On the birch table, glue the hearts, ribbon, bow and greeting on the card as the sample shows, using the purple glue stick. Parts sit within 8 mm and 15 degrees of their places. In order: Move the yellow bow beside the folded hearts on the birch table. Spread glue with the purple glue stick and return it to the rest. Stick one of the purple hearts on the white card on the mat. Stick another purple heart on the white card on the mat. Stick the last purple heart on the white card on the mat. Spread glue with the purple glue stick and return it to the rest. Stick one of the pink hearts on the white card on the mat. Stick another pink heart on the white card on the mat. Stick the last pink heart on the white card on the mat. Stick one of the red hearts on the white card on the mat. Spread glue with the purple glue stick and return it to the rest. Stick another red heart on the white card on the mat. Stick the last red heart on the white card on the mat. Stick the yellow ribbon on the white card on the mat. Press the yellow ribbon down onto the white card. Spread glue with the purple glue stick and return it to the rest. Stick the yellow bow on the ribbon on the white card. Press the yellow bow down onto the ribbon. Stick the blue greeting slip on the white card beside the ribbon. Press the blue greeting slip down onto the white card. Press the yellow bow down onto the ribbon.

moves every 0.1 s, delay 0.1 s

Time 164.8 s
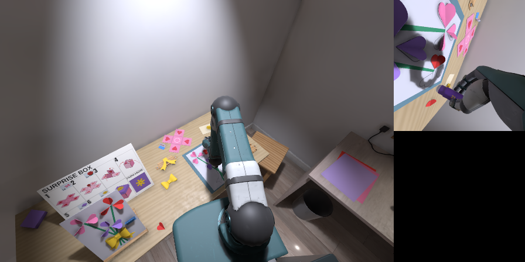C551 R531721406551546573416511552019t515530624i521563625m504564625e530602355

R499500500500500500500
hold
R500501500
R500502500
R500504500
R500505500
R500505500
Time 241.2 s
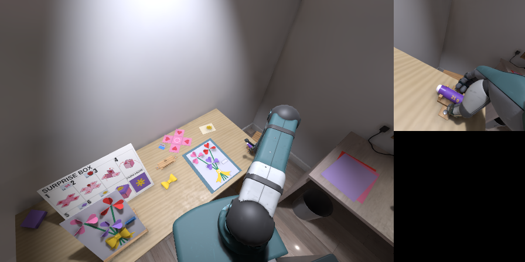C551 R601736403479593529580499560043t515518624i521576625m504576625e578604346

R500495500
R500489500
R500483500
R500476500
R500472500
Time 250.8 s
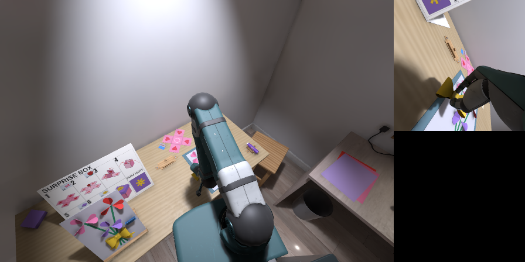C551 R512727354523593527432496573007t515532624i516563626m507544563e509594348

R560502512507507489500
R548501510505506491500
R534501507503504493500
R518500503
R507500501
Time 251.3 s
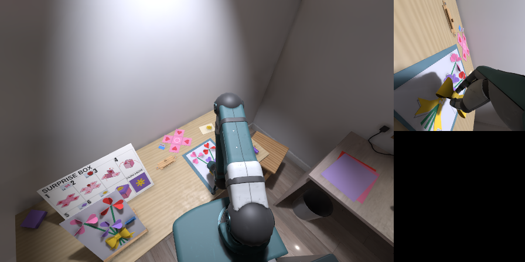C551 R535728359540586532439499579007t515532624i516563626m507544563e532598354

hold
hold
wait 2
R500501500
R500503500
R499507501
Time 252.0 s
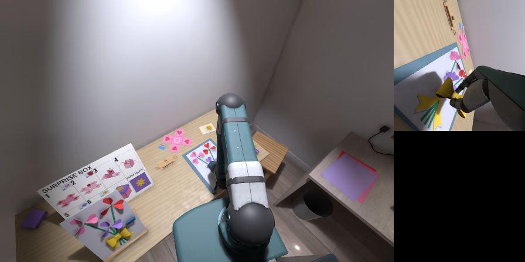C551 R536728359540586532439499579007t515532624i516563626m507544563e534599354

R499511502
R501513502500500499500
R503513503
R504513504501500499500
R505512505501500499500t502509497m500501500
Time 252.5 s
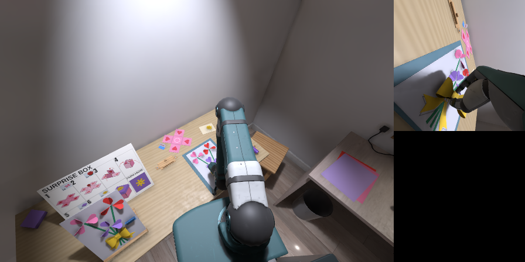C551 R537734360541585532439500579007t515532624i516563626m507544563e534604355

R505511504500500499500
R504509503
R502507502500500499500
R501505501
hold
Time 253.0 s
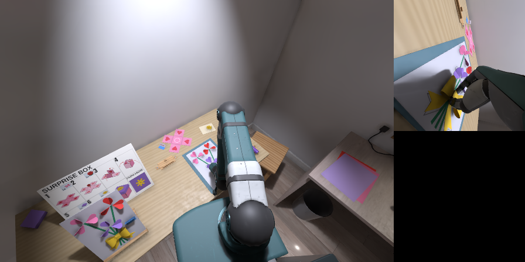C551 R539739362543584533439500579007t516532624i516563626m507545563e535609356

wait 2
Rt500505499i500495499
Rt500499500i500499500
Rt500498500i500502500
Rt500496500i500504500
hold
Ri500503500
Rm500499505
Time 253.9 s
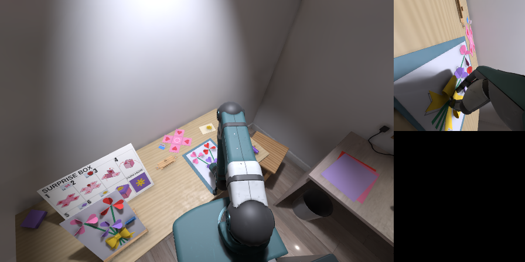C551 R539739362543584533439500579013t515528624i515567626m507545563e536610356

Rt500499500m500499506
Rm500500506
Rt500499500m500500503
R500497499m500500502
R501493499m500500502
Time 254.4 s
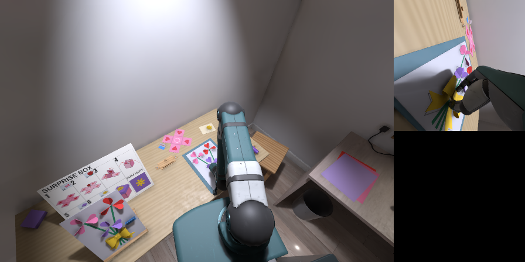C551 R539739362543584533439500579014t515527624i516568626m507544569e536610356

R503491497500501500500
R506492492500502500500m500500502
R508496489500503500500m500500502
R508501489500503500500
R506505492m500500502
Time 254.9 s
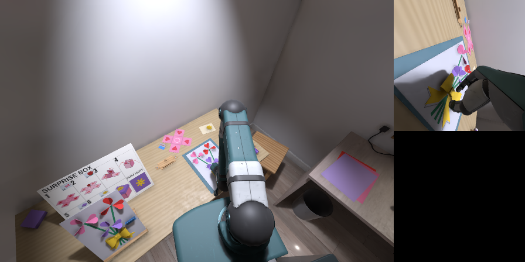C551 R541735359543584532441500581015t515527624i516568626m507544572e538608356

R503506496
R501504499
R501504500m499499501
hold
Ri501499499
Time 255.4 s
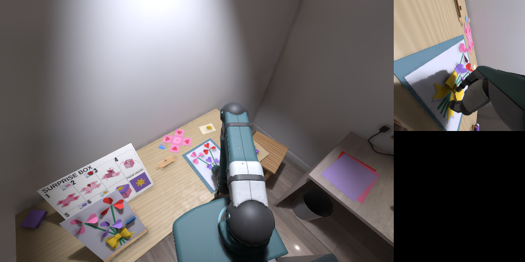C551 R542737357544584532442500582015t515526624i515569626m506544574e539610357

hold
Ri501498500
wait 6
Ri501498500
R501503500
R501502500i501497500
R501497500
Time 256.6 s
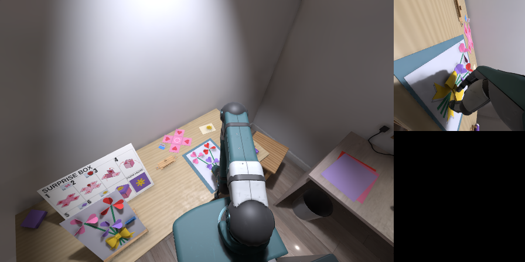C551 R542737357544584532442499582014t515526624i515568625m506543574e539610357

R501489500
R498480502499501501500i500499500
R493473505498501503500i499501500
R482475513495502508500i499502500
R468483522492505513500
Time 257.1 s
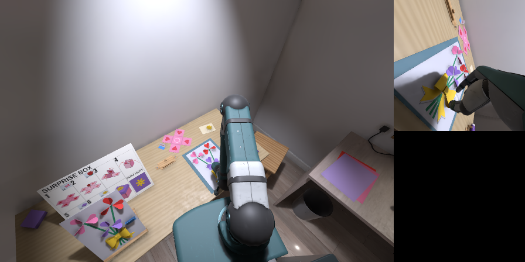C551 R540728359541586529443500582013t515526624i515567626m506543574e538601355

R456491530489508517500
R448497535486511518500
R443500538484513518500
R442500538484515517500
R442501537484517515500
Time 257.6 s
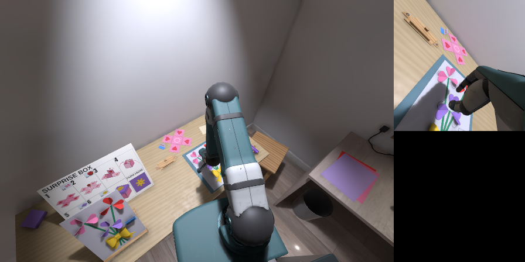C551 R515726374516599502458505591014t515526624i515568625m506543574e524584348

R441501537484519513500
R441502537483520511500
R441502537484521509500
R443502536484522508500
R443502536485524506500
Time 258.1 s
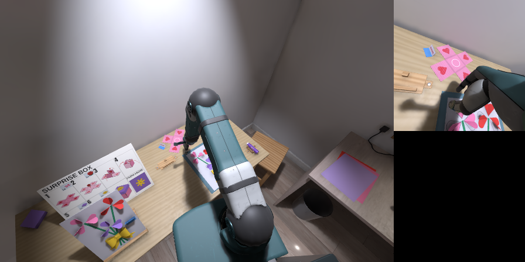C551 R484727393491595471489528596014t515526624i515568625m506543574e510588346

R444502535486524504500
R446502534487524503500
R454502529489521501500
R466501522492516500500
R480500513496509500500
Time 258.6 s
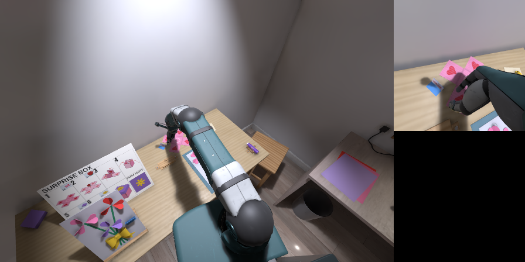C551 R456728409472585457524550583014t515526624i515568625m506543574e500609347

R492499506
hold
R500500500
hold
R499501501t500504500i500495500
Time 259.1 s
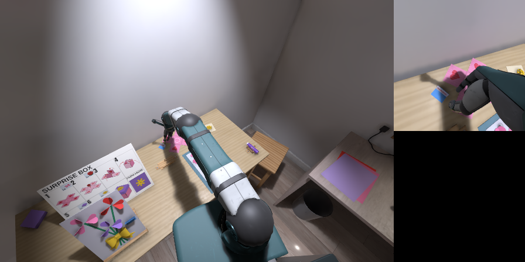C551 R453727411469585456529552580014t515526624i515568625m506543574e498616346

R498501501500501500500
R495504502i500494500
R491508504500502500500t499503501i500495500
R488512506499502500500t499503501
R487514506499502500500t500504500
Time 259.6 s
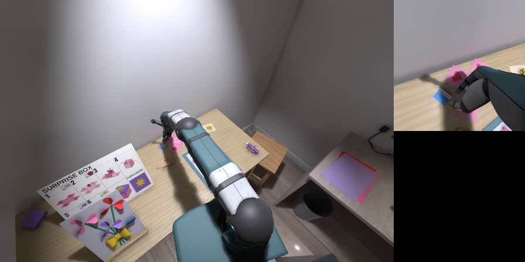C551 R450730412468584457530553580006t515531625i515561626m506543574e497620346

R489514503500502501500t501504499i501496499
R493513499t500502500i500499500
R496511497
R498511497500501500500i500502500
R498509498i500501500
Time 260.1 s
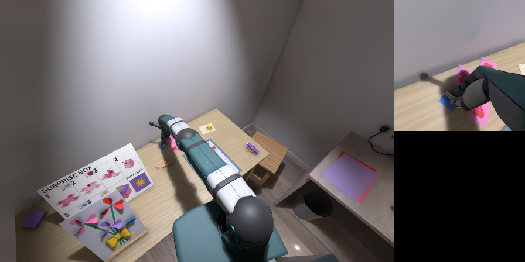C551 R446736413467584457532553579002t515534625i516559626m506543574e496634344

R499507497
R499503498
hold
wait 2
Rt500507499i500495500
R500501500
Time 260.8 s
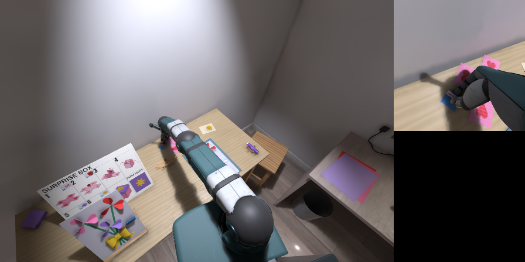C551 R445739412466584457532553578002t515534625i516559625m506543574e496637343

Rt500506500i500494500
Rt500504500i501494499
Rt500501500i500497499
R500500500t501505498i501494498m501500498
Rt501507497i501493497m501500497
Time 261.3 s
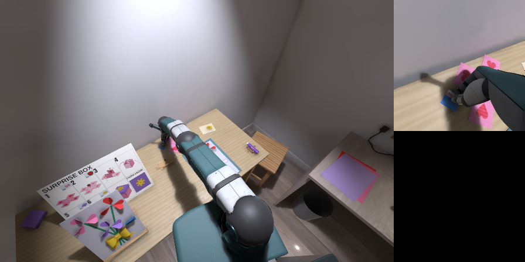C551 R445739412466584457532553578000t515540625i516553626m506543574e496638343

Rm500500497
R500496500t500508497i501492497m500500497
R500491500i501493498m500500497
R503483499500499500500t501508498m500500497
R507475498500498500500t501507498m500500497
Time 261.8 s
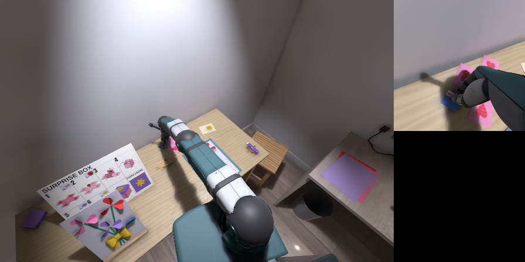C551 R445738412466584457532553578000t515541624i516553625m506543570e496635344

R519474494500495499500
R535480490500490498500i501492497m500500497
R549488487500485496500
R559495484500481496500m500500497
R564500483500480495500
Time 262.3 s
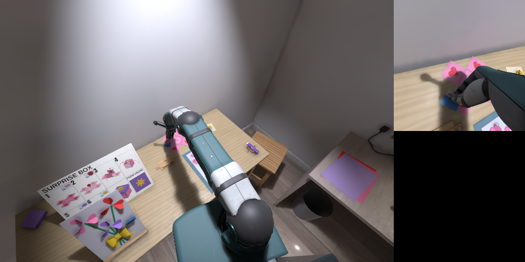C551 R459727408475585454522552583000t515541624i516552625m506543566e500611347

R566501482499480496500
R566501482499481496500m500501499
R566501482499481496500
R566502482499482496500
R566502482498482496500
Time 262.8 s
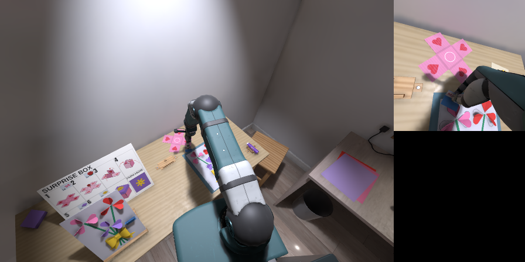C551 R494728399499586449496551586000t515541624i516552625m506544563e514597350

R566501482498482497500
R566501482498483497500
R565501481498484497500
R563501482498485498500
R554501485499487498500
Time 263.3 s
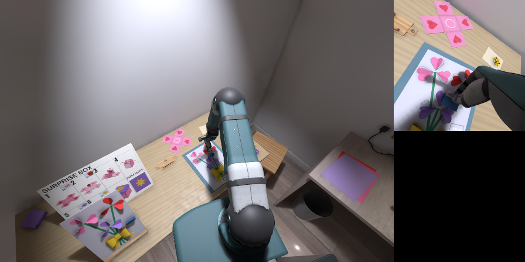C551 R529728389519584450473554580000t515541624i516552625m506544563e533591352

R540501489499491499500
R525501493499494499500
hold
hold
R500500500
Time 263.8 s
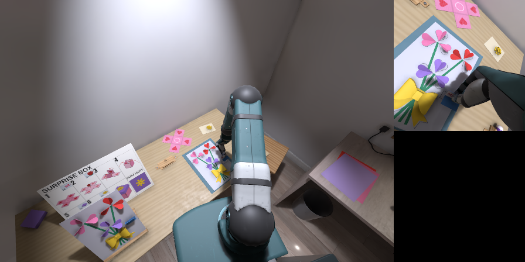C551 R547729384529583452463555575000t515541624i516552625m506544563e544589351

hold
R500501500
R500503500
R499507501
R499513501
R498517501t502508497i501493498m500501499
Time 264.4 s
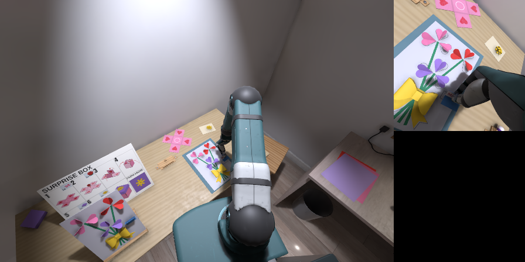C551 R547730384529583452463555574000t515541624i516552625m506544563e544591352

R499516501
R499512501
R500507500
R500504500
hold
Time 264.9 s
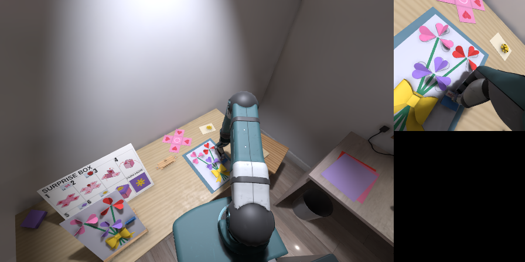C551 R547737385529583452463556574000t515541624i516553626m506545562e544597354

hold
hold
Rt501504499i501496499
Rt500501500i500499500
Rt500498500i500502500
Rt500496500i499504500
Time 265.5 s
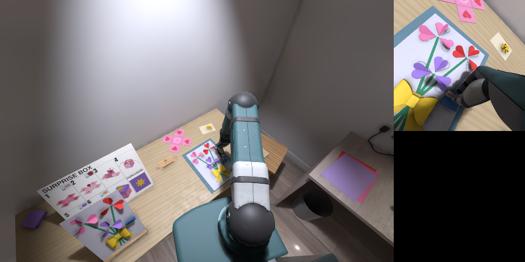C551 R547738385529583452463555575000t515540624i516554626m506545562e544597354

Rt500494499i499508499m500499503
Rt500494500i499510499m500499506
Rt500497500i499506499
Ri500502500m500497505
R500499500m500499504
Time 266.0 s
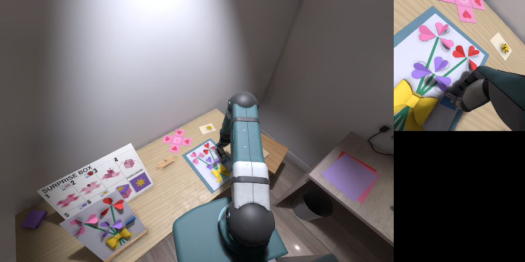C551 R547738385529583452463555575004t515534624i515561625m506544568e544597354

Rm500499504
R499496502i500499500
R497490504m500500502
R498485505500503500500m500501502
R500484503500508501500
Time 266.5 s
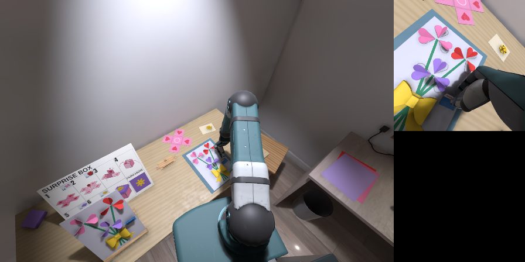C551 R546735386528583452463555575002t515534624i516560626m507543573e543596353

R503489499499518501500
R506496495498531502500
R508502492498541502500
R509505491499545502500
R509506490499545502500
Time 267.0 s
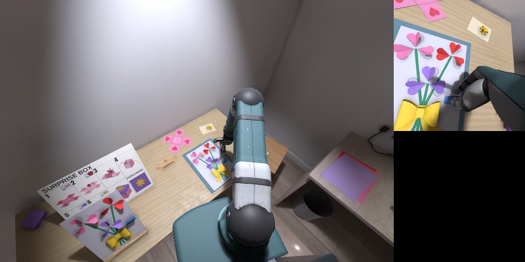C551 R547732384499583444502556583003t515534624i516560626m507544574e546592352

R509507489498545502500
R508507489498544501500
R508507489498541501500
R506507491499532501500
R503508494499520500500
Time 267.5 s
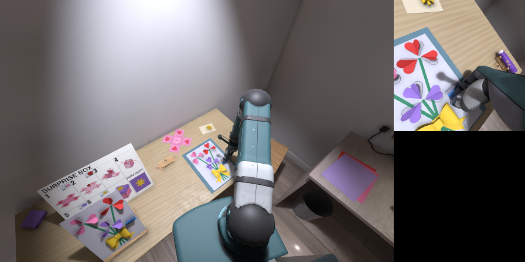C551 R550735379457580459557560556003t515534624i516560626m507544574e553593352

R501508498500509500500
R500507500500503500500
R500505500
hold
Ri499504501
